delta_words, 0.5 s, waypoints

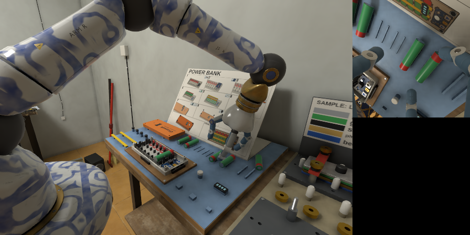R 145 263 474, -26 93 27, 61 37 -70, 86, tips 0 -51 147, 44 26 147, -44 26 147. Base. Camera 1184, 0 33 94, 100 1 0

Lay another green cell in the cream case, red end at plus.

R right 2 down 25 near 1 tipaway 0 open 1t500500500i500500500m500500500 B500500500
